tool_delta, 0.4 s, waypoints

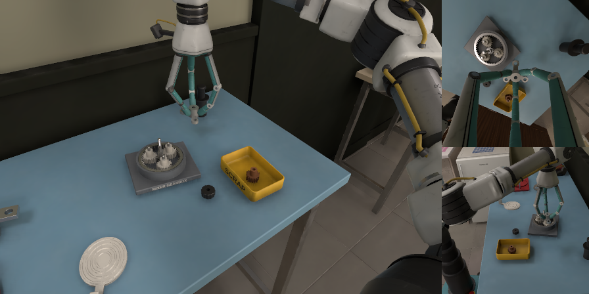R -48 384 605, 0 100 0, 77 0 64, 18, tips 0 -15 199, 13 8 199, -13 8 199. Camera 521, 3 63 77, 100 -4 0

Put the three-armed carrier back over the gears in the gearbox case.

R500408511500500482485t500512496i484491494m517488493
